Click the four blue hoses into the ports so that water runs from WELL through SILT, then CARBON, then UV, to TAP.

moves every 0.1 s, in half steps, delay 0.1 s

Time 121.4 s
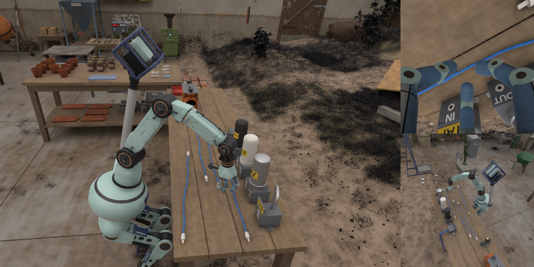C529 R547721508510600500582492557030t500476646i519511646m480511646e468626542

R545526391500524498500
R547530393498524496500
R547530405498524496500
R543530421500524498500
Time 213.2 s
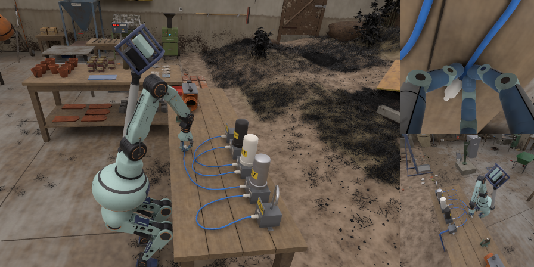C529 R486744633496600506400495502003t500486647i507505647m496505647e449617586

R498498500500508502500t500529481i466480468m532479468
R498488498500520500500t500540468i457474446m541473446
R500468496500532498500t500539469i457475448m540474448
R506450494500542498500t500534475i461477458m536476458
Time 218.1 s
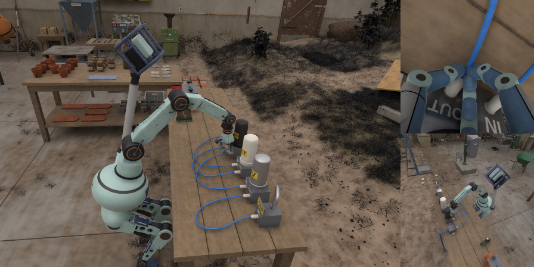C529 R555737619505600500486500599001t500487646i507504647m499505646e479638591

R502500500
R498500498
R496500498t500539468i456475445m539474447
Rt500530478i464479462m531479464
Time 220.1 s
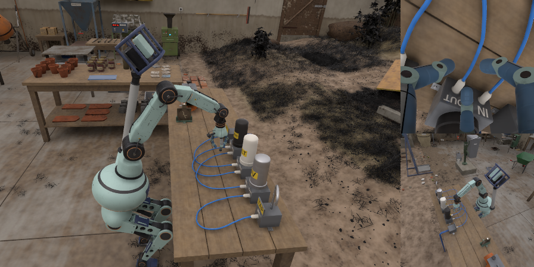C529 R541720608506600501487500599038t500474647i523513646m474514647e462623583

R439446399
R441448397500500504500
R441448395
R443450397498500504500
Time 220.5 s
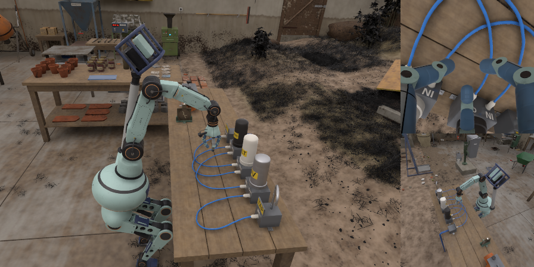C529 R529709589504600501487500599037t500474647i523513646m477513647e444615576

R443450397
R447454405
R453460416498500504500
R461466430
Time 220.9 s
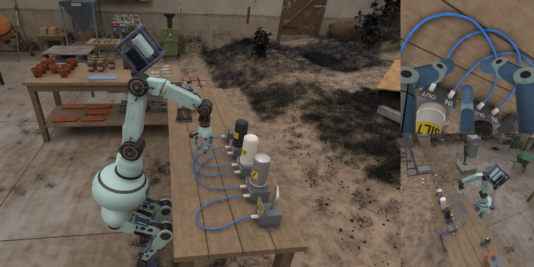C529 R516698567503600501487499599037t500474647i523513646m477513647e430612576

R469472442498502504500
R476480456
R484486468
R492492484
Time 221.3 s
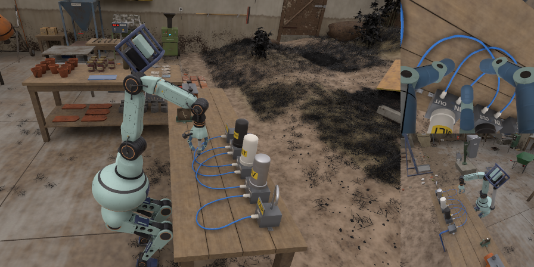C529 R507691553501600501488499599037t500474647i523513646m477513647e426611578

hold
hold
hold
hold
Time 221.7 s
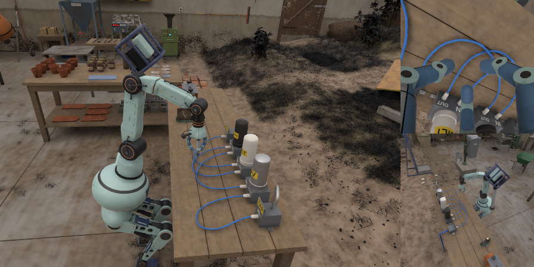C529 R506690551500600500488500599037t500474647i523513646m477513647e426611579

hold
hold
hold
hold
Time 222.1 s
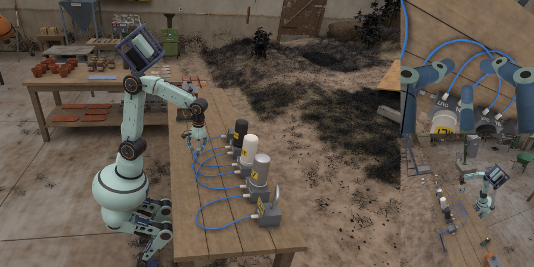C529 R506690551500600500488500599037t500474647i523513646m477513647e426611579

hold
hold
hold
hold
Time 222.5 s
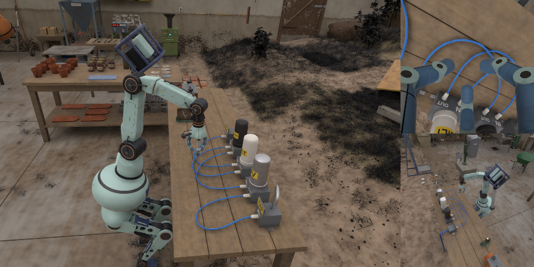C529 R506690551500600500488500599037t500474647i523513646m477513647e426611579

done
